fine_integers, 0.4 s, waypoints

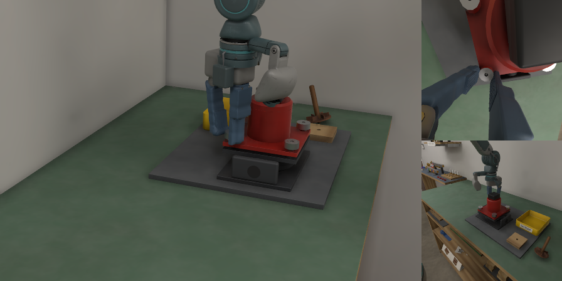R 608 182 88, -1 -1 -100, -98 17 0, 25. Camera 40 1086 488, 53 -77 -36, -82 -58 4
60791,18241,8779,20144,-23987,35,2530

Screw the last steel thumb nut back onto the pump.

62022,18659,8723,8338,-30279,-35,0
